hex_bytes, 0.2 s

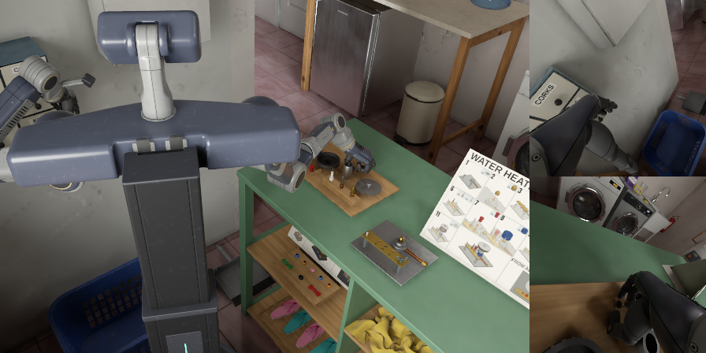R 354 1097 1366, 0 100 0, 100 0 -4, 12, tips 17 27 106, 17 66 108, 6 43 73, -10 41 66, -22 39 60. L -520 764 1153, 0 100 0, 18 0 -98, 96, tips 15 12 123, 21 -106 124, 4 -106 125, -13 -107 122, -28 -102 104. Base. Camera 1102, 1 64 77, 100 -2 0

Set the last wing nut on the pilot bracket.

800800800800800800ED98038418048017CC801800800800800800800800800800800800800800800800000800800800800800800800800800800800800800800800800800800
